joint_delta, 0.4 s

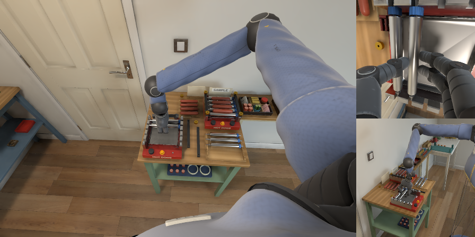R joints 87 30 -117 111 -68 -28 12, 699 -141 84, 25 -10 -96, -89 36 -27, 16, tips 0 -23 176, 15 15 178, -15 15 177. Torso joints 875. Base. Head -19 51. Camera 130 -30 865, 59 -20 -78, -33 -94 0

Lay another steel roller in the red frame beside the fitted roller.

R500500500500500500500503t500498500i500502500m500502500 B500500500
